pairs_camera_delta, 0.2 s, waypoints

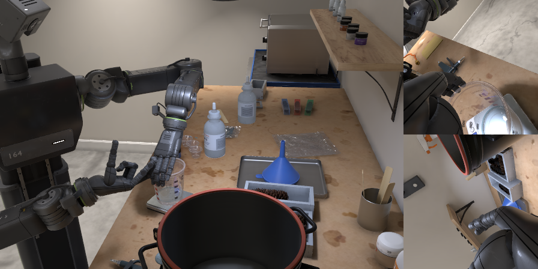R -147 42 852, 45 -89 1, 83 42 37, 79, tips 12 -7 104, 20 86 106, 6 85 105, -9 34 55, -18 32 50. L -96 98 1072, 8 85 52, 40 -51 76, 81, tips 12 22 96, 18 -101 97, 3 -101 99, -10 -102 95, -24 -98 78. Camera 1575, -3 -90 -44

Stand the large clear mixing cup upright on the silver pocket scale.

R: position x=+0 y=+0 z=+0 rotation rx=-0.2 ry=+0.3 rz=-0.3 grip=-1 thumb thumb_x=+0 thumb_y=+0 thumb_z=+0 index index_x=+0 index_y=+0 index_z=+0 middle middle_x=+0 middle_y=+0 middle_z=+0 ring ring_x=+0 ring_y=+0 ring_z=+0 little little_x=+1 little_y=+0 little_z=+0 | L: position x=-1 y=-27 z=-13 thumb thumb_x=+0 thumb_y=-1 thumb_z=+0 index index_x=+0 index_y=+0 index_z=+0 middle middle_x=+0 middle_y=+0 middle_z=+0 ring ring_x=+0 ring_y=+1 ring_z=+0 little little_x=+0 little_y=+0 little_z=+0
